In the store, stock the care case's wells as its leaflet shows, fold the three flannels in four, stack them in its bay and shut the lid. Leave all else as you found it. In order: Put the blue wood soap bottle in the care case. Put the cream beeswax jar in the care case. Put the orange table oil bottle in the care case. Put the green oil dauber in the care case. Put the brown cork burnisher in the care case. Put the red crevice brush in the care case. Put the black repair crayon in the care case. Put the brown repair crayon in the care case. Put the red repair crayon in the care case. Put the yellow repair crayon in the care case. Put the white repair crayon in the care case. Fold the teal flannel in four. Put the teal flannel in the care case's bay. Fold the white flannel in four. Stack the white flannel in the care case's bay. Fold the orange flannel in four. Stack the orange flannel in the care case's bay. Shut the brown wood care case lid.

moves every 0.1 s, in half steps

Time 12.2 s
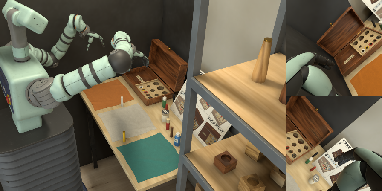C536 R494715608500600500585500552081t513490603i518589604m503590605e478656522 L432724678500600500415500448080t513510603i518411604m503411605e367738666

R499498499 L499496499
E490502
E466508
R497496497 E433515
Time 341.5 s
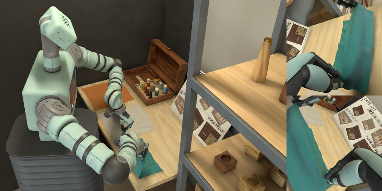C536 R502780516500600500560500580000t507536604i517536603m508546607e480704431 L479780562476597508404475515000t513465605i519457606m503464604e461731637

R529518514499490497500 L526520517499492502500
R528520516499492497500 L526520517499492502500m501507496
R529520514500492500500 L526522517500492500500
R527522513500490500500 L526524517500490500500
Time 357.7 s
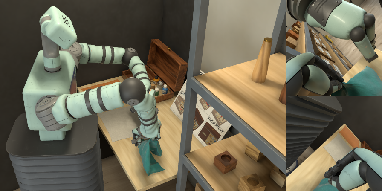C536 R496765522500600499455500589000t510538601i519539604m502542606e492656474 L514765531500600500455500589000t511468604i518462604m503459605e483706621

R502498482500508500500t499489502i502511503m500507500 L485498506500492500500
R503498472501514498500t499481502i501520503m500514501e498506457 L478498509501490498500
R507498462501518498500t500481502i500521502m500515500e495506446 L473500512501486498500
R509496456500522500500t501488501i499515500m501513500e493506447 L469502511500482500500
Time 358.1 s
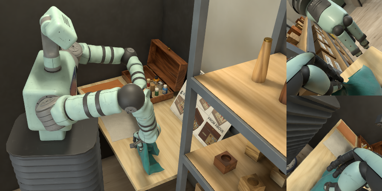C536 R497765515500600500466500594024t509520603i521558608m502556606e491657465 L510766534501600500447500585000t511468604i518462604m503459605e481708624

R509496455500524500500t502495500i498506498m501507499 L465504509501480503500
R509500455500526500500t502499500 L463508509503480503500
R513500456500528500500 L465510505501482503500
R516500459500530500500t501500501i499500500 L464510500502482501500
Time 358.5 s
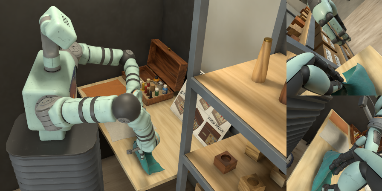C536 R500765505500600500486500599031t511518604i519561606m503560605e488658453 L502768535499600501435498576000t511468604i518462604m503459605e479712625

R517500463500532500500 L465512499503482503500
R517500468499534497500i499499500 L467512497503482503500
R518500472499534497500t501501500 L465512497503482503500
R517502474500532500500 L465514497503482503500
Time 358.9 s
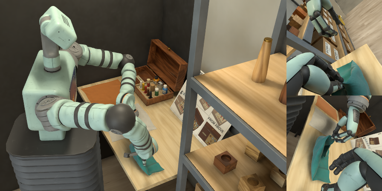C536 R505766498500600500512500599030t512518604i518561606m503561605e484660443 L495771534496600503425495566000t511468604i518462604m503459605e478717623

R520502479500532500500 L468516495503482503500
R520502484500534500500 L470520496503484503500
R517502487500534500500 L472522497504484501500
R515504488501532498500 L474524495502484501500m502510495
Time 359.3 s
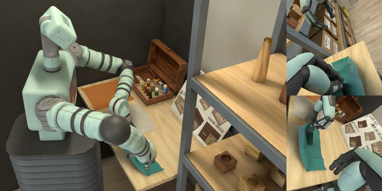C536 R509767494500600500537500593029t512518604i518560606m503561605e481664435 L489776533494600505417492556000t511468604i518462604m503459605e476723619

R514504490501532498500 L478526497502486501500
R513506494500534500500 L482528498502488501500
R513506500500534500500 L484530497500488500500t505475488
R511508506500532500500 L486532497500488500500e489524488
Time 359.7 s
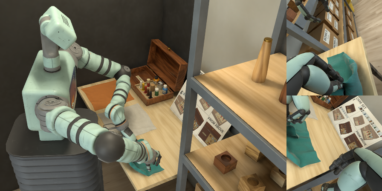C536 R513769493500600500559500581029t512519604i518560606m503561605e477673427 L485783532493600505412491547000t511467604i518462604m502460606e474729616

R508508509501532498500 L489532496500490500500
R507508511501532498500 L491530497500490500500
R507508511501528498500 L490526499500492500500
R503506510501522498500 L492520499498494499500
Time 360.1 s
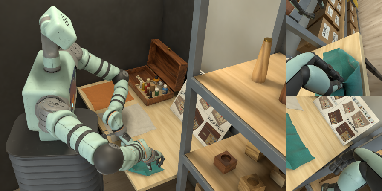C536 R515772494500600500576500565029t512519604i518560606m503561605e475683424 L483790531492600504409491541000t511467603i518462604m502460606e471734614

R501502509500516500500 L494516500498494499500
R502500507500510500500 L496510501
R499500504
hold
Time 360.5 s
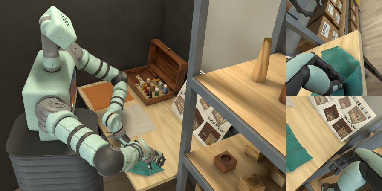C536 R515772495500600500580500560029t512519604i518560606m503561605e476686424 L483792531492600504408491539000t511467603i518462604m502460606e469736613

hold
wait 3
R499496504
hold
hold
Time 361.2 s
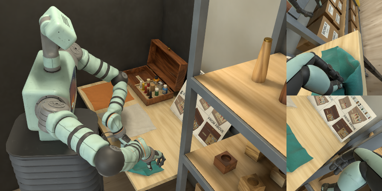C536 R515772496500600500580499561029t512519604i518560606m503561605e476686424 L483792531492600504408491539000t511467603i518462604m502460606e469736613

hold
Lt504479490i497514492m503507495
Lt503493497i499500499m502498498
Lt502509501i500484502m500483501
Lt501515501i501479501m499485499
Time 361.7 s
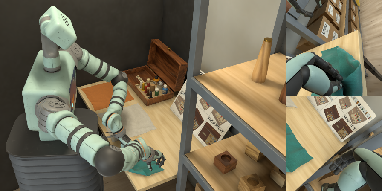C536 R515772496500600500580499561029t512519604i518560606m503561605e476686424 L483792531492600504408491539003t512469603i518454605m504451606e469736613

Lt503518501i499479500m499484499
Lt501511501i499488500m500492499
Lt500504500i499496500
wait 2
Li500501500
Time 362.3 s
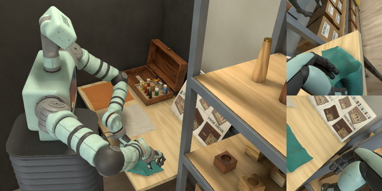C536 R515772496500600500580499561029t512519604i518560606m503561605e476686424 L483792531492600504408491539029t513482604i517440605m503440605e469736613

hold
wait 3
R498502506498502499500 L499486502
R499508515498504499500 L499468502
R503514522500506500500 L499456510500496500500
